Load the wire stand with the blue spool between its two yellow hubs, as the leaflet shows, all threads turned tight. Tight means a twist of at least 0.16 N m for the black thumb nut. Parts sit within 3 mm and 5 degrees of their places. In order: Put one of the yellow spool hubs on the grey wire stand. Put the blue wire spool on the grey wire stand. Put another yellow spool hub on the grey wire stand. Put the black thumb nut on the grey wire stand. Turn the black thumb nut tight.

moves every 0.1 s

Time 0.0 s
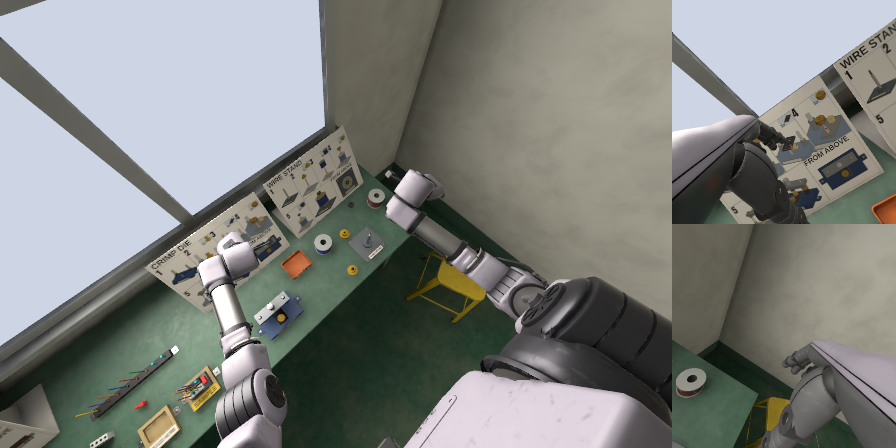C564 R568681364499600504576498565096t515488623i526605624m505606625r484606622l460602603e600640279 L429703326500600503571502429096t515512623i526395624m505394625r484394622l460398603e468632231 E457565

hold
Lm500502500
Lm500519499r501511501l500502501
Lm500544485r504542494l505524507
Lm500555462r505563467l511553495
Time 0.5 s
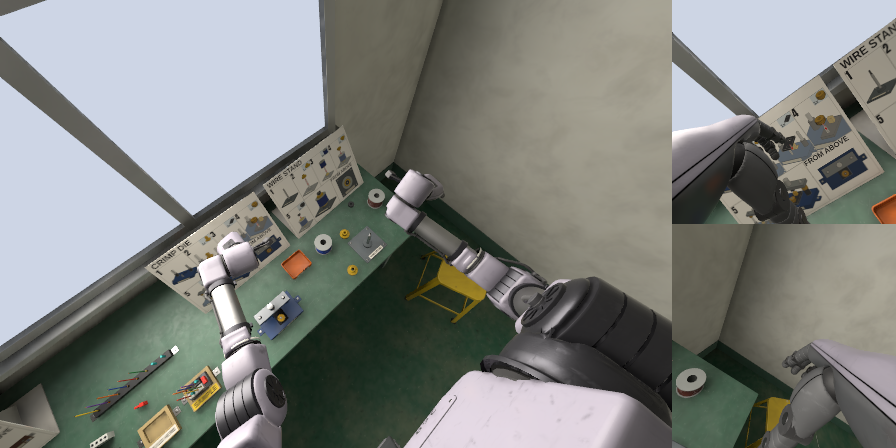C564 R568681364499600504576498565096t515488623i526605624m505606625r484606622l460602603e600640279 L429703326500600503571502429086t515512623i526395624m505427618r486422620l463412609e468632231 E457565

Li500501500m500542456r504551447l512561467
Lm500518468r501523457l507539453
Lr500504479l502511465
Li500499500m500501494r500501493l499498485
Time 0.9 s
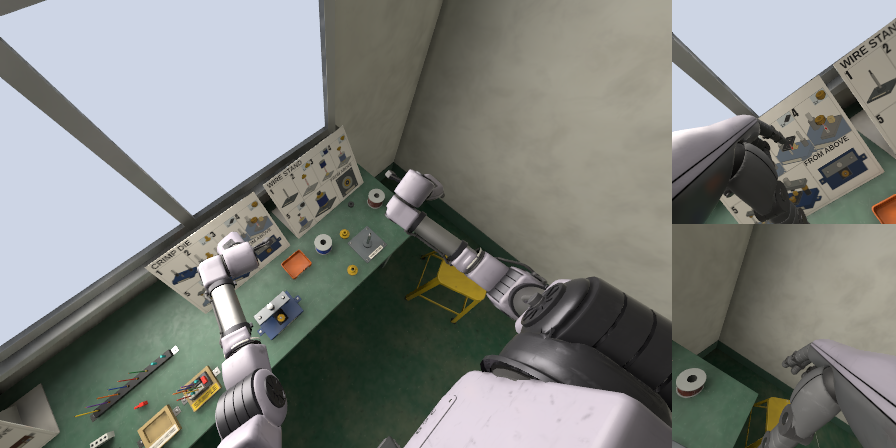C564 R568681364499600504576498565096t515488623i526605624m505606625r484606622l460602603e600640279 L429703326500600503571502429071t515512623i526396625m505456578r489460571l473463564e468632231 E457565

Lm500500496r500500494l500499494
Rm500498500
Rm500481499r501490501l500498501 Lm500500498
Rm500456485r504458494l505476507
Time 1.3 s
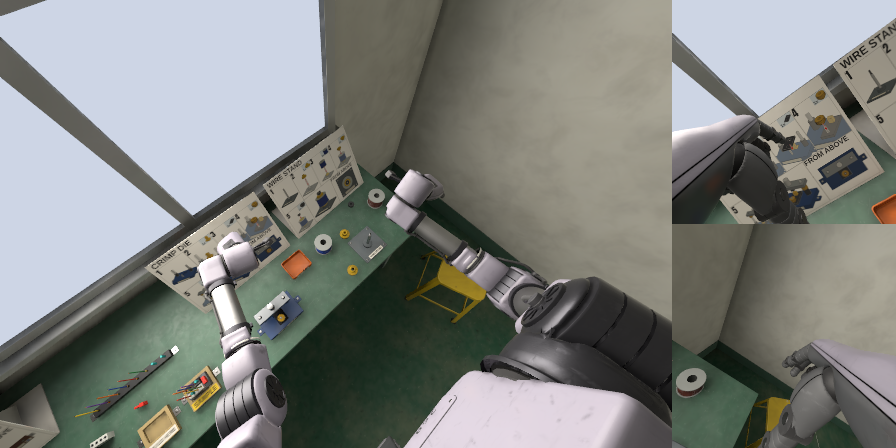C564 R568681364499600504576498565096t515488623i526605624m505595625r484600622l461600604e600640279 L429703326500600503571502429072t515512623i526395625m505456574r489460566l473462560e468632231 E457565

Rm500444462r505437467l511447495
Ri500499500m500458456r504448447l512439467
Rm500482468r501477457l507461453
Rr500496478l502489465
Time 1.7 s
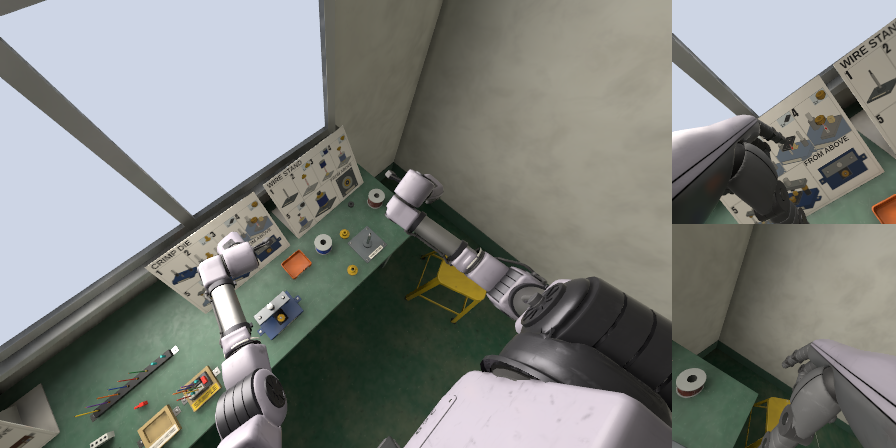C564 R568681364499600504576498565071t515488623i526604625m505544582r489540575l474536577e600640279 L429703326500600503571502429071t515512623i526395625m505456574r489460566l473462560e468632231 E457565

Ri500501500m500499494r500499493l499502485
Ri500499501m500500496r500500495l500501494
R497499498500498501500t500503501i499492501
R491497495500495503500t500507501i499488501m500500498r500501498
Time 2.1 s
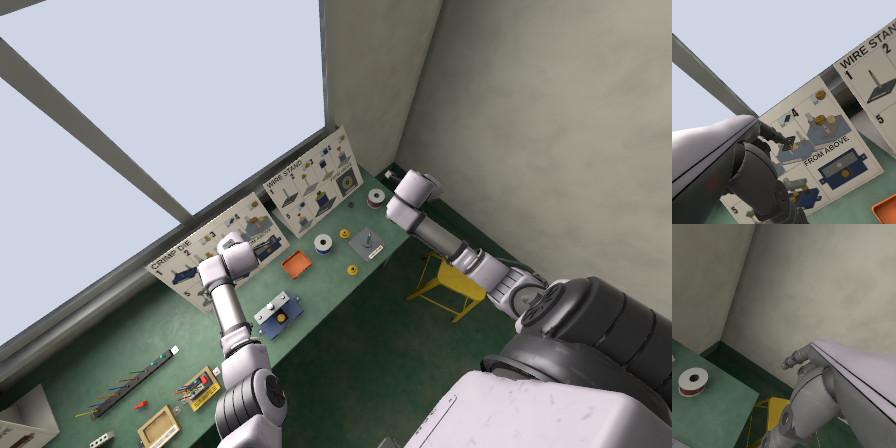C564 R567681363498600504574499567068t515489623i525599626m505544575r489540567l473538560e600640279 L429703326500600503571502429071t515512623i526395625m505456574r489460566l473462560e468632231 E457565

R484495490500490507500t500510501i499488500
R477493486500486510500t500511501i499489500
R470491482500482512500t500511500i499490500
R463489479499479514500t500511500i500495500
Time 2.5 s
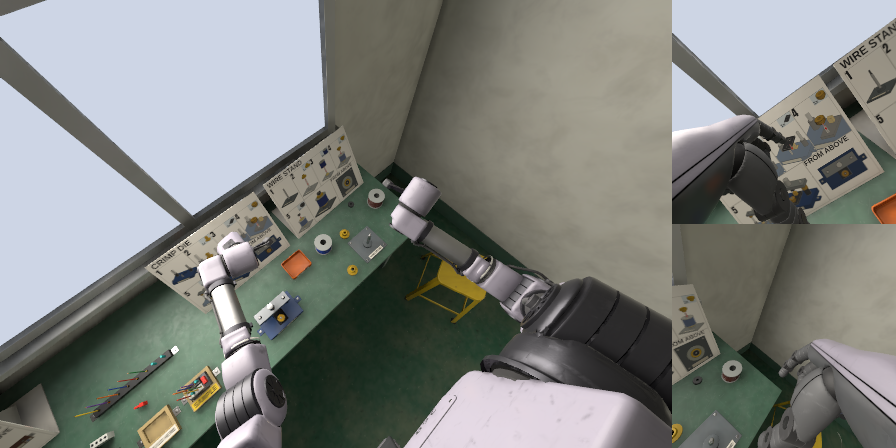C564 R556677356482598502557508582047t515503625i524585626m505544574r489540566l473538560e605638275 L429703326500600503571502429071t515512623i526395625m505456574r489460566l473462560e468632231 E457565

R462488478499478515500t500510500i500495500
R461488478500477516500t500504500i500494500r500500499
R460488477500476516500t501515499i499481498m500500497r500500497l500500498
R460488478499476516500t500501500i500499500m500500501r500499500l500500499
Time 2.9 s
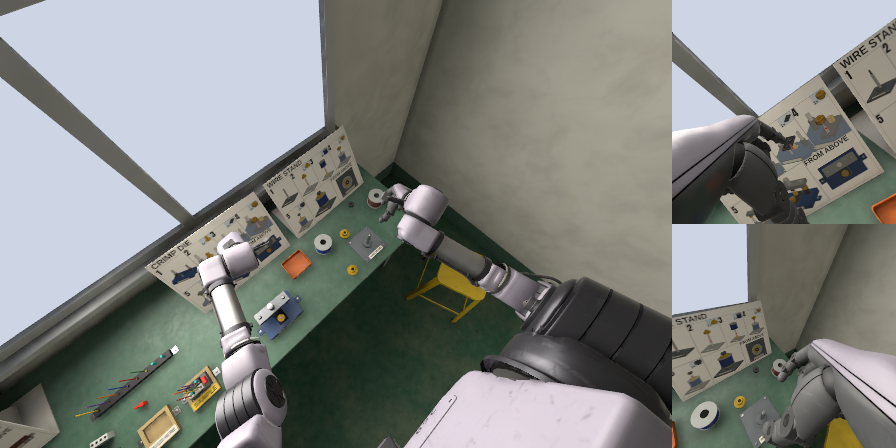C564 R538672346462592492523517596028t516515624i523573625m505544573r489540565l473538559e611636271 L429703326500600503571502429071t515512623i526395625m505456574r489460566l473462560e468632231 E457565

R460488478499476517500t500504500i500499500m500500501r500500501
R459488478499476517500t499495500i501510501l500500501
R459488478499476516500
R459488479500476516500
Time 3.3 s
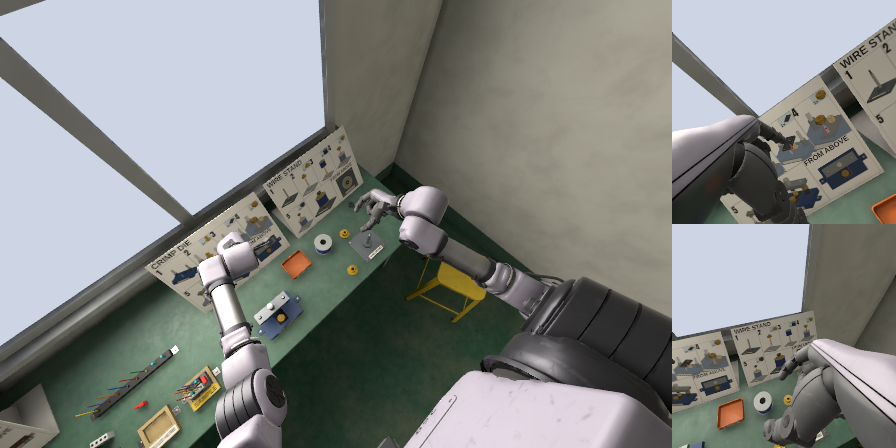C564 R522667338449583478489520597035t515512624i523580626m505544574r489540566l473538559e612635271 L429703326500600503571502429071t515512623i526395625m505456574r489460566l473462560e468632231 E457565

R459488479500476517500
R458489479499477517500
R459489480499477516500
R458488479500476516500
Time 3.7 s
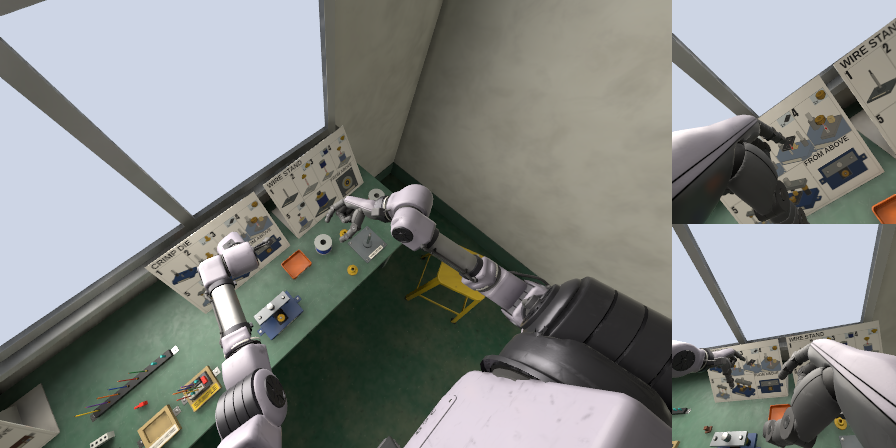C564 R502661327442568456449512585036t515511624i524582626m505544574r489540566l473538559e605639272 L429703326500600503571502429071t515512623i526395625m505456574r489460566l473462560e468632231 E457565

R462489481500478515500
R467491484499482513500
R474493488499486509500
R482495492500490506500
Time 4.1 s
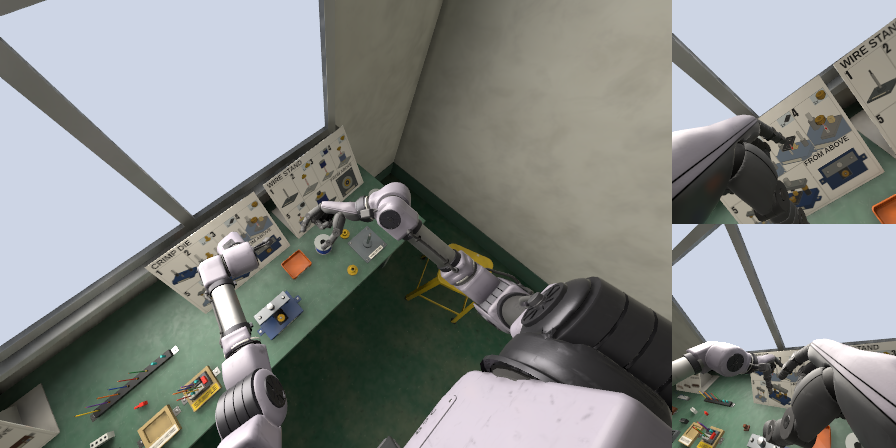C564 R489657320444559441428502570036t515511624i524582626m505544574r489540566l473538559e593644274 L429703326500600503571502429071t515512623i526395625m505456574r489460566l473462560e468632231 E457565

R490498495500494504500
hold
hold
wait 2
R500500500 L498500500
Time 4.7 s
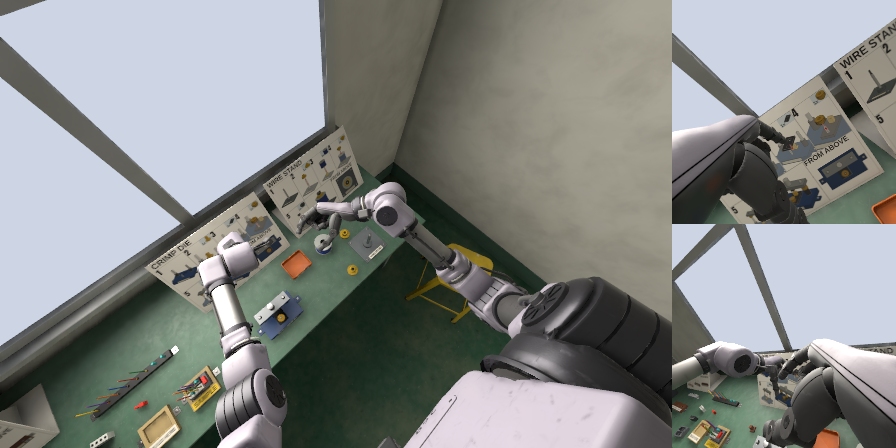C564 R488657319445557439426500567036t515511624i524582626m505544574r489540566l473538559e591645275 L429703326500600503571502429071t515512623i526395625m505456574r489460566l473462560e468632231 E457565

L495500499501498501500
L491500498503496503500
L488500496504494504500
L483500495505493505500
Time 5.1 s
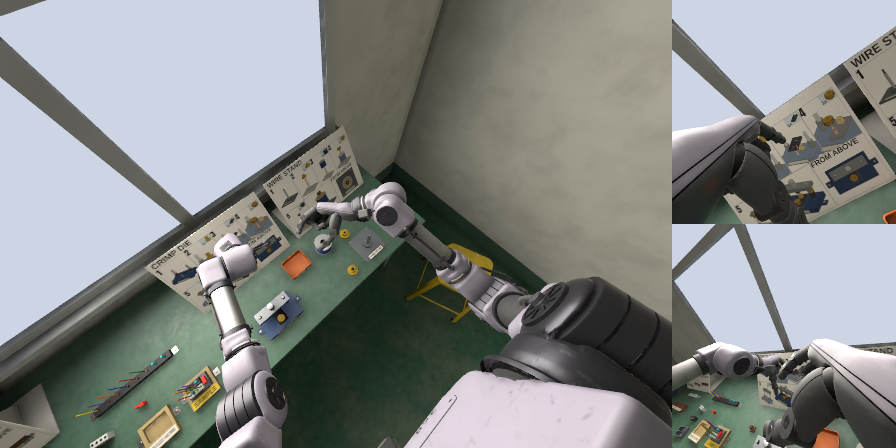C564 R488657319445557439426500567036t515511624i524582626m505544574r489540566l473538559e591645275 L426703326497600507574507433071t515512623i526395625m505456574r489460566l473462560e469633230 E457565

L479499495507491506500
L476498493509491507500
L474496492511490508500
L471494491513490509500
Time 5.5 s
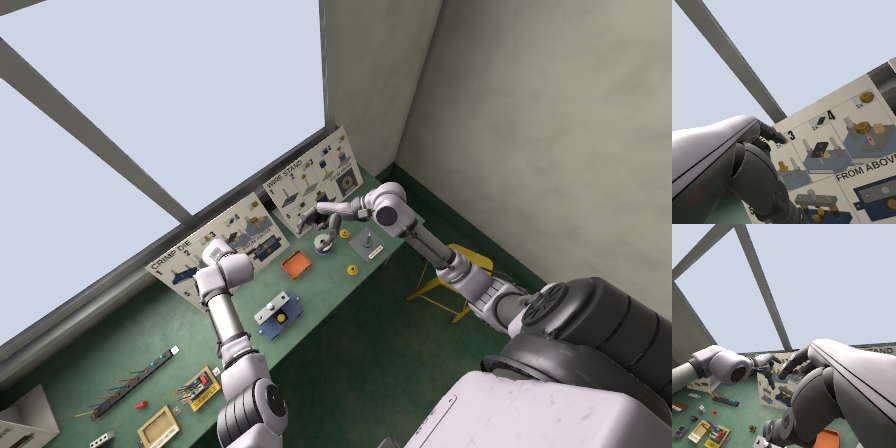C564 R488657319445557439426500567036t515511624i524582626m505544574r489540566l473538559e591645275 L415702323485597518581523446071t515512623i526395625m505456574r489460566l473462560e469635227 E457565

L470492490515491509500
L471489488516492509500
L473486487517494510500
L474485486518496510500
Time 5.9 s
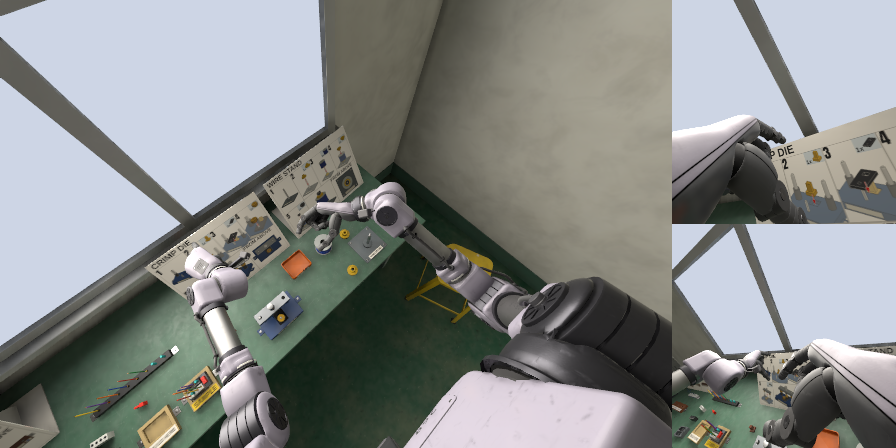C564 R488657319445557439426500567036t515511624i524582626m505544574r489540566l473538559e591645275 L402697319469587538582544464071t515512623i526395625m505456574r489460566l473462560e469639220 E457565

L478484486519498508500
L481482486519501507500
L487485489517504505500
L493489492516506503500
